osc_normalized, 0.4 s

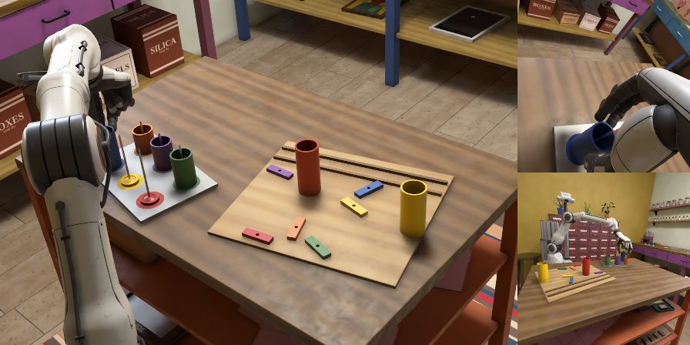R 555 519 97, -1 0 -100, 82 57 -1, 53, tips 21 29 176, 34 103 178, 9 104 178, -14 57 94, -30 56 84. Base. Camera -312 -599 902, 64 51 -57, 57 -82 -10

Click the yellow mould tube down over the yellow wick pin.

[0.001, -0.008, 0.169, 0.000, 0.000, 0.000, 0.22, 0.000, 0.000, 0.000, 0.000, 0.000, 0.000, 0.000, 0.000, 0.000, 0.000, 0.000, 0.000, 0.000, 0.000, 0.000, 0.000, 0.000, 0.000]
